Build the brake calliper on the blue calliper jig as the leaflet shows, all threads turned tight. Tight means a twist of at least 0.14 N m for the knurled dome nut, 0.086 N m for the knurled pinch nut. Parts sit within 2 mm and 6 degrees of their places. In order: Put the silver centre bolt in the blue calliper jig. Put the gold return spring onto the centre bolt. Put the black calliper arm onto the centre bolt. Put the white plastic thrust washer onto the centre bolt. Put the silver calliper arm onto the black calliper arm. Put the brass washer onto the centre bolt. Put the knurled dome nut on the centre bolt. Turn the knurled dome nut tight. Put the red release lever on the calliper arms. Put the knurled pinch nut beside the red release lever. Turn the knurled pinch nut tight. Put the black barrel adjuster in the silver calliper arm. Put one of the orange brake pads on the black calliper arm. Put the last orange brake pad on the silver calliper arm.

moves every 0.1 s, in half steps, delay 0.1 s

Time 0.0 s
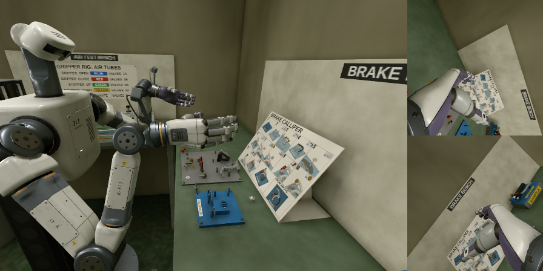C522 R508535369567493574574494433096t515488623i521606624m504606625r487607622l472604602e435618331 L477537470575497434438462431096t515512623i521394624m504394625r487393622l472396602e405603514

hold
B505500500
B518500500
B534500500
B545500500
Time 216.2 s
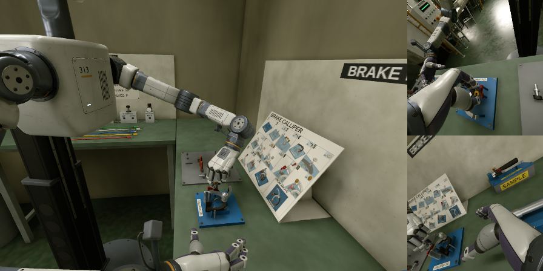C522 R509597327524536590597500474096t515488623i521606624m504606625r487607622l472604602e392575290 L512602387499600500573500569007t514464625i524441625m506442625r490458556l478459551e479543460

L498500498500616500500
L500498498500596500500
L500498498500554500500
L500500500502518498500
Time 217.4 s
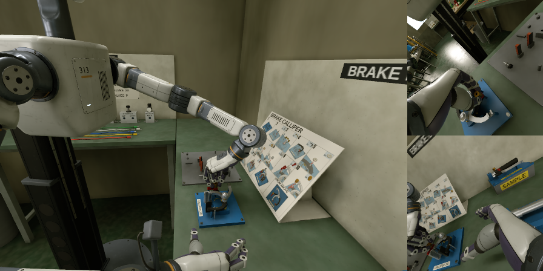C522 R509597327524536590597500474096t515488623i521606624m504606625r487607622l472604602e392575290 L512601387499600500600501493009t514466625i524441626m506442626r490458556l478458551e478534430

Lt500506499i500493499m500493499r500501502l500501501
Li500493499r500501504l500501503
Lt501503500i500498500m500497500l500501504
Lt501500500r500501506l501502506
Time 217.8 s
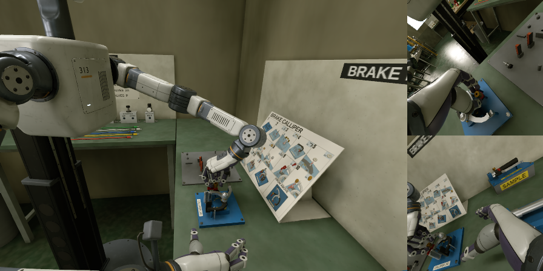C522 R509597327524536590597500474096t515488623i521606624m504606625r487607622l472604602e392575290 L512601387499600500600501493022t514471624i524434625m506435625r490459558l478459553e478534430

L502500500500480500500m500501500
L502502502500440500500r500500504l501500502e517510577
L502502504500404500500r500500502l500500502
L500500506500386500500r500500502
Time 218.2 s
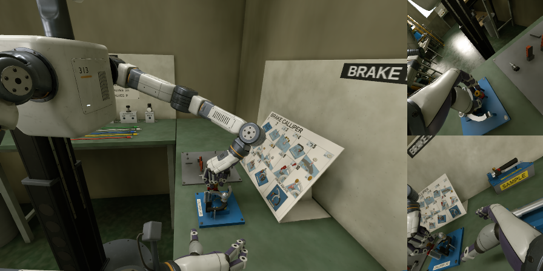C522 R509597327524536590597500474096t515488623i521606624m504606625r487607622l472604602e392575290 L513602387500600501598500518020t515471624i524435625m506435626r490459564l478460557e479535436

L498498504498382500500e499532652
L498498502498382500500
L498498500498384500500r500500501
L496498500498392500500e480506607
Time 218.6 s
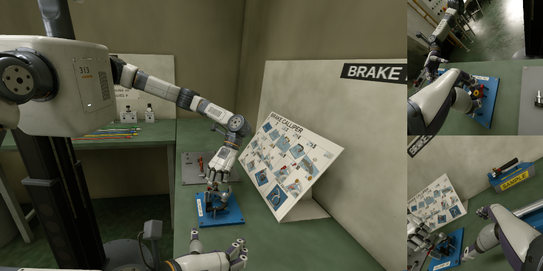C522 R509597327524536590597500474096t515488623i521606624m504606625r487607622l472604602e392575290 L513602387500600501555499583020t515471624i524435625m506436625r490459565l478460559e480541464

L496500500498398500500
L496500500498402500500e482496569
L496500498498408500500l501501501e473526546
L496500498500410500500e461564524
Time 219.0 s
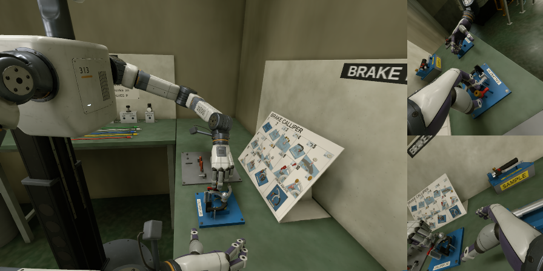C522 R509597327524536590597500474096t515488623i521606624m504606625r487607622l472604602e392575290 L512602388499600501489499599020t515471624i524435625m506436625r490459566l478460559e476541482

L498500498500404498500e448596501
L500500500500398498500
L500500500500390498500
L500498498502386498500
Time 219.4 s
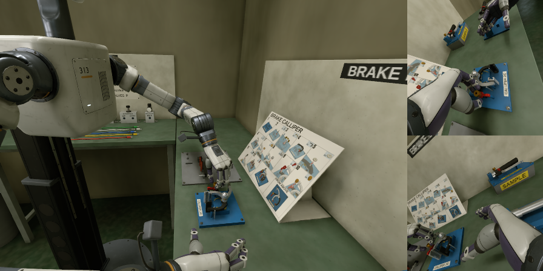C522 R509597327524536590597500474096t515488623i521606624m504606625r487607622l472604602e392575290 L512601388499600500430499572020t515471624i524435625m506436625r490460566l479461560e468556484

L498500496502384500500
L500500496502384500500t500495500i500505500m500505500
L498502496502382500500
L498502496504396500500i500505500m500506500
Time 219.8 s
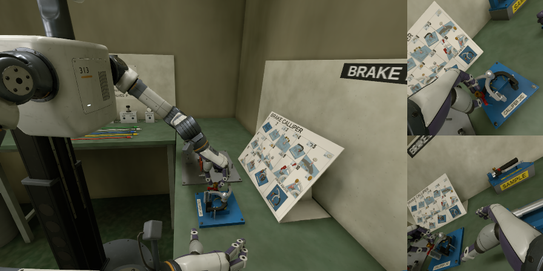C522 R509597327524536590597500474096t515488623i521606624m504606625r487607622l472604602e392575290 L512601387499600499400499500016t515469624i524438625m506438626r490460566l479461560e464566470

L498500498504438500500i500505500m500506500
L498500500504490500500t500501500i500505500m500501500
L500502502502548500500i500506500m500500499e509488549
L500502502502592500500t501494498i499501499m500503498r500500499l500500499
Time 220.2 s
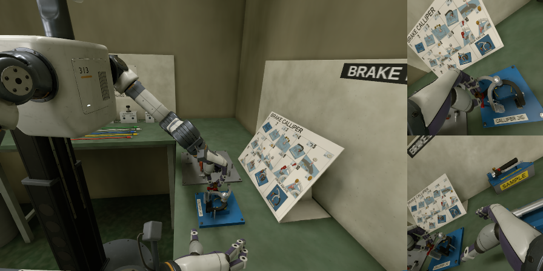C522 R509597327524536590597500474096t515488623i521606624m504606625r487607622l472604602e392575290 L512601387500600500405500469012t515469625i524442626m506441626r490460566l479461560e462569456

L500502504500612500500t501489497i499502498m500506498r500500497l500500498
L498500504500618502500t501485496i498503498m499507498l501500497e514460603
L500500504500618502500t500488497i499505498r500500497
L502500502498614502500i499506498r500500497l501499497
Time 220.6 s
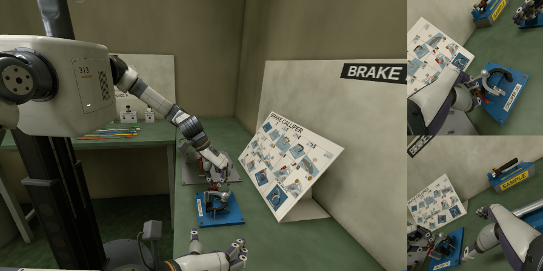C522 R509597327524536590597500474096t515488623i521606624m504606625r487607622l472604602e392575290 L511601387499600501410499543008t516465624i524441626m506443625r490460564l479461558e465564474

L502500502498608502500t499491497i499507497m500506497r500500497
L502500502498600502500r500500497l500500498
L502500502498596500500t498491497i498506498r500500497l500500498e530446506
L504500502498594500500
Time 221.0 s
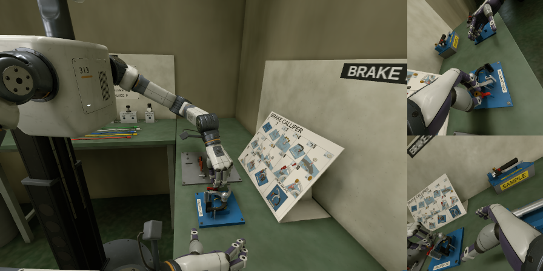C522 R509597327524536590597500474096t515488623i521606624m504606625r487607622l472604602e392575290 L512602387499600501461498592007t516465624i524442625m506443625r490460560l479461555e469554484

L504500502498594502500t498490497r500499497l500499498
L502500502498600502500
L502500500498606502500
L502500500500610502500t498491497i499507498r500499499l500499499e532472400
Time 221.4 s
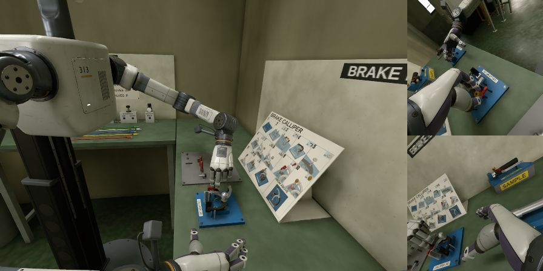C522 R509597327524536590597500474096t515488623i521606624m504606625r487607622l472604602e392575290 L512602387500600500526500597008t516465624i523441625m506443625r490459557l479460552e474548478

L502500498500614502500
L502500498500616502500
L500500498500618502500t498491497r500499499l500499499e511452354
L500500498500616500500
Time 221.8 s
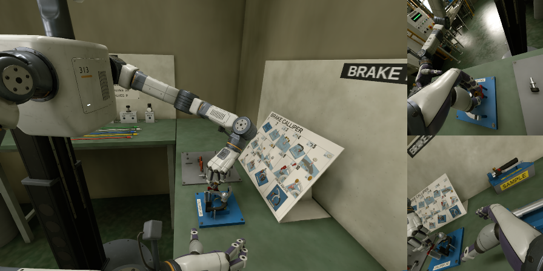C522 R509597327524536590597500474096t515488623i521606624m504606625r487607622l472604602e392575290 L512602387500600500586501550007t515465624i524442625m506443625r490458557l478459552e480542456

L500498498500606500500
L500498498502568500500
L500498498502528500500
hold
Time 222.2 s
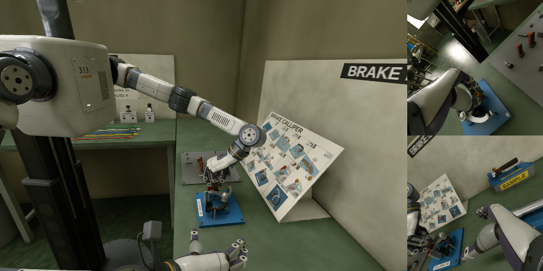C522 R509597327524536590597500474096t515488623i521606624m504606625r487607622l472604602e392575290 L513601387499600500600501494007t515465624i524442625m506443625r490457556l478458551e478535432

hold
Lt498493498i499504499m500505498
Lt499496499i500502499m500502499
Lt500501500i500499500m500499500
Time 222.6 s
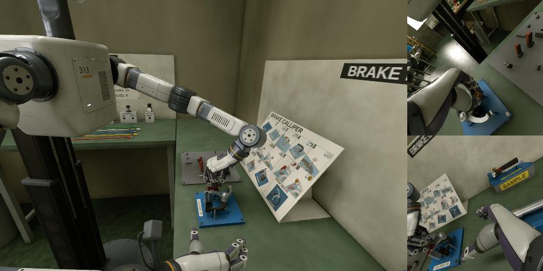C522 R509597327524536590597500474096t515488623i521606624m504606625r487607622l472604602e392575290 L512601387499600500600501493008t515466624i524442626m506443625r490457556l478458551e478535430

Lt500502500i500498500m500498500
Lt500504500i500496500m500496500
Lt500504500i500496500m500496500
Lt500502500
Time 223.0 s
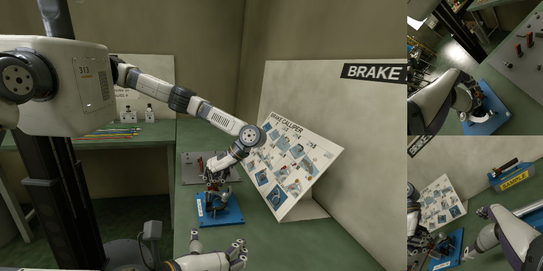C522 R509597327524536590597500474096t515488623i521606624m504606625r487607622l472604602e392575290 L512601387499600500600501493014t515469624i524439626m506440625r490457556l478458551e478535430

Lt500501500i500497500m500497500r500502502l500501501
Lr500502506l501502505
L500500502500472500500r500500505l500501504e512500535
L500502502500430500500r500500503l501502504
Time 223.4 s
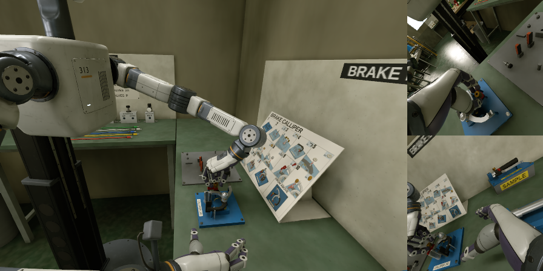C522 R509597327524536590597500474096t515488623i521606624m504606625r487607622l472604602e392575290 L512601387499600500600501494019t515470624i524436625m506436625r490459560l478460554e478535430

L502502504500396500500r500500502l501502503
L500502506500384500500l501501503e511534649
L500498504500382500500r500500502
L498498502498384500500r500500502l500500502
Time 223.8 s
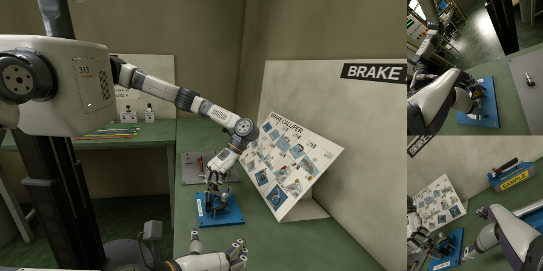C522 R509597327524536590597500474096t515488623i521606624m504606625r487607622l472604602e392575290 L513602387500600501582499558020t515470624i524435626m506436625r490459563l479461558e481539451

L498496500498386500500e478516627
L498498500498392500500r500500502l500500501
L496498500498398500500
L496500500498406500500
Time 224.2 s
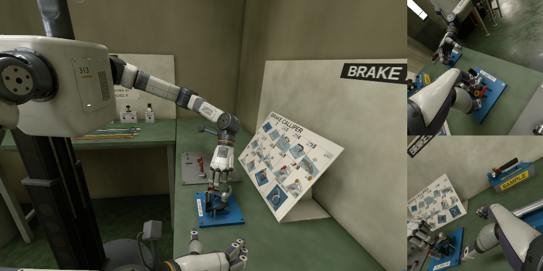C522 R509597327524536590597500474096t515488623i521606624m504606625r487607622l472604602e392575290 L512602387499600501519499598020t515470624i524435626m506436625r490459565l479461559e478542476

L496498500498412500500e479514545
L496500498498412498500r500501501e465556524
L496500498500404498500e450592501
L498500500500396498500
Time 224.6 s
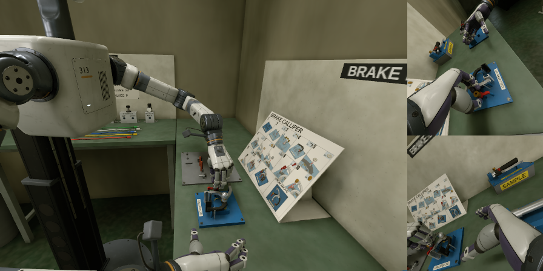C522 R509597327524536590597500474096t515488623i521606624m504606625r487607622l472604602e392575290 L512602387499600501458499591020t515470624i524435626m506436625r491460566l479461559e473546485

L500500498500390500500
L500500496500386498500
L500500496502384500500
L500500496502384500500t500495500i500506500m500505500
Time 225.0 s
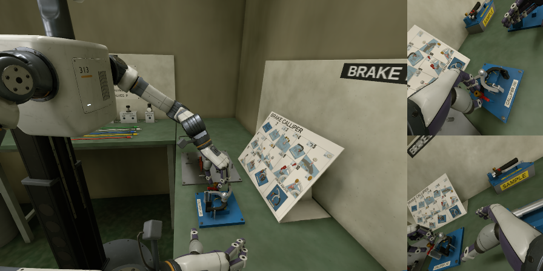C522 R509597327524536590597500474096t515488623i521606624m504606625r487607622l472604602e392575290 L512601387499600499408500538020t515470624i524435626m506436625r490460566l479461559e466560479

L500500498502382500500
L498502498504400500500i500506500m500505500
L496502498504440500500i500506500m500505500
L498502500504494500500i499502499m500501499e504496492
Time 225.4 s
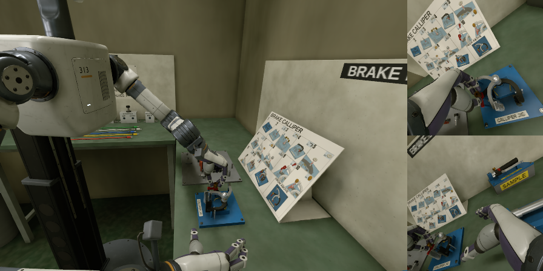C522 R509597327524536590597500474096t515488623i521606624m504606625r487607622l472604602e392575290 L512601387500600499406499467011t514467625i524441626m506440626r491460566l479461559e463568459

L500502502502554500500t501494498i499502498m500502498r500500499e513484555
L500502504502594502500t502489497i499503498m500504498r500500497l500500498
L500500504500614502500t502488496i499505498m500505498l501500497
L500500504500616500500r500500497e512460601
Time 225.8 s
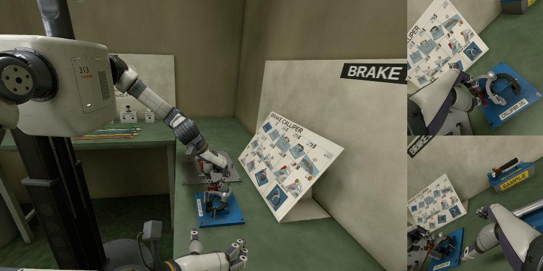C522 R509597327524536590597500474096t515488623i521606624m504606625r487607622l472604602e392575290 L512602387499600501400499505008t516465624i524441625m506442625r491460565l479461558e464566465

L500500502498618500500t499491497i499506498r500500497l501499497
L500500502498614502500
L502500502498606502500r500500497l500500498
L502500502498600502500r499500497l500500498
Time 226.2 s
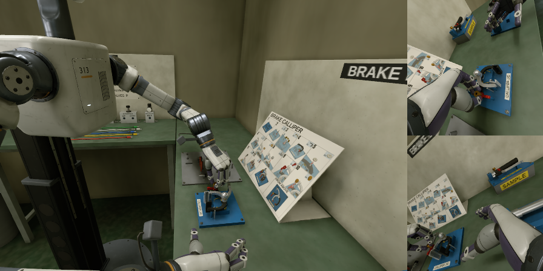C522 R509597327524536590597500474096t515488623i521606624m504606625r487607622l472604602e392575290 L512602387499600501434499575008t516464624i524441625m506442625r491460561l479460555e467557482

L502500502498596502500e530448502
L504500500498596502500t498491497r500499497l500499498
L504500500498596502500
L502500500498600502500
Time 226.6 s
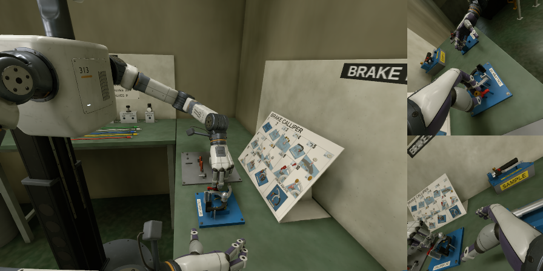C522 R509597327524536590597500474096t515488623i521606624m504606625r487607622l472604602e392575290 L512602387500600501493499600008t516464624i524442625m506442625r490460558l479460553e473548483

L502500500498606502500r499499499l500499499
L502500498498610502500e530474398
L500500498498614500500
L500500498500616500500r500498499l500499499
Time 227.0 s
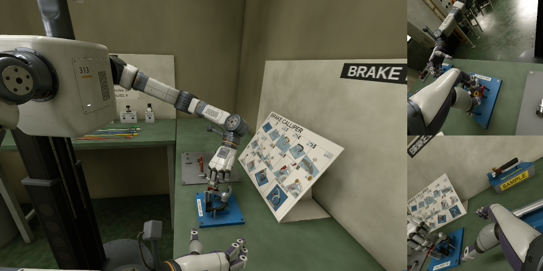C522 R509597327524536590597500474096t515488623i521606624m504606625r487607622l472604602e392575290 L512602387499600500561500579007t515464624i524442625m506441625r490459557l478459551e478545468

L500500496500618500500e509452352
L500500496500618500500
L500498498500602498500
L498498498502562500500
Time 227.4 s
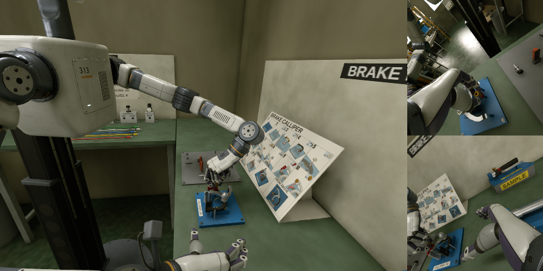C522 R509597327524536590597500474096t515488623i521606624m504606625r487607622l472604602e392575290 L512602387499600499599501511007t515464624i524442625m506442625r490457556l478458551e480537440

hold
hold
hold
hold
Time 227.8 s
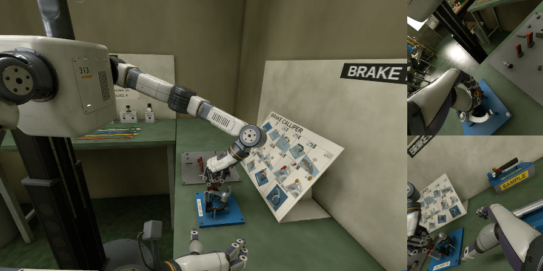C522 R509597327524536590597500474096t515488623i521606624m504606625r487607622l472604602e392575290 L512601387499600500600501493008t515465624i524442625m506442625r490457556l478458551e478535430

Lt499495499i499503500m500503499
L500500500t500499500i500501500m500501500
Lt500502500i500498500m500498500
Lt500503500i500496500m500496500
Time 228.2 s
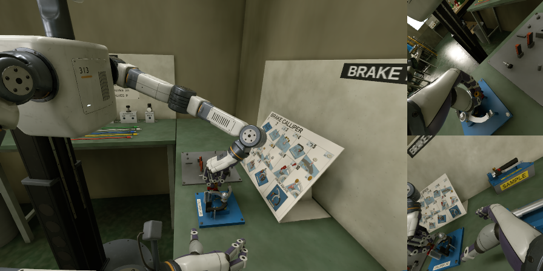C522 R509597327524536590597500474096t515488623i521606624m504606625r487607622l472604602e392575290 L512601387499600500600501493009t515466624i525442625m506441625r490457556l478458551e478535430

Lt500503500i500496500
Lt500502500
Lt500502500i500498500m500498500r500501504l500502503
hold
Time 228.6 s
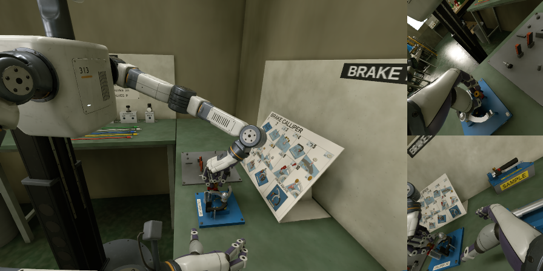C522 R509597327524536590597500474096t515488623i521606624m504606625r487607622l472604602e392575290 L512601387499600500600501493016t515469624i525438625m506437625r490457556l478458551e478535430

L500500500500484500500i499499500r500502507l501502506e507498520
L500502502500444498500t500501500l501500504
L502502504500406498500r500499503l501500502
L502500506500386500500i500499500r500500502l500500502e513528649
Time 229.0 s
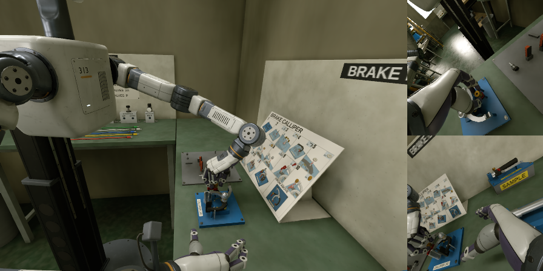C522 R509597327524536590597500474096t515488623i521606624m504606625r487607622l472604602e392575290 L512602387500600501599500516018t515470624i524436625m506436625r490459563l479460557e479535435

L500498504498382500500r500500502
L498498502498382500500r500501502
L496498500498386500500l500500501e480518631
L498498500498390500500
